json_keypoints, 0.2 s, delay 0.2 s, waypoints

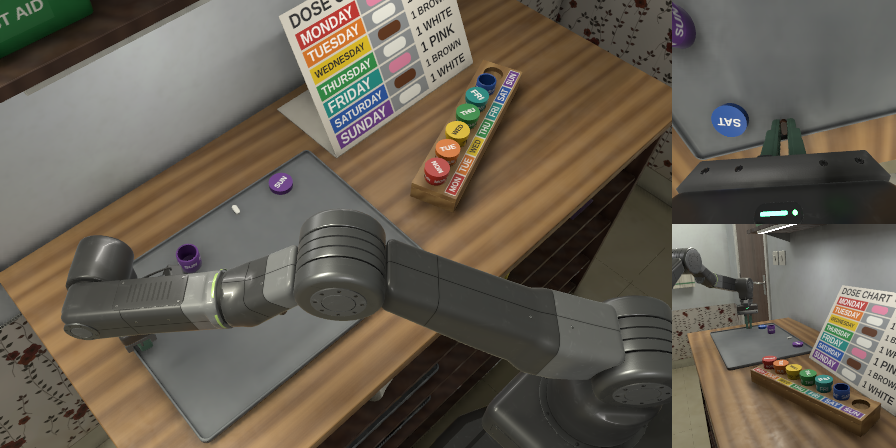R 629 460 859, 0 -1 -100, -98 22 0, 9. Base. Camera 45 540 1856, 44 -39 -81, -68 -74 -2
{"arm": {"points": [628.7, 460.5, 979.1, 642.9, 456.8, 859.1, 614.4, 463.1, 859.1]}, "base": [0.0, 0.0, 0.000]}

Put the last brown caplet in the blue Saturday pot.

{"arm": {"points": [628.8, 458.7, 981.5, 638.8, 456.2, 861.5, 619.3, 460.6, 861.5]}, "base": [-0.2, 0.0, 0.000]}
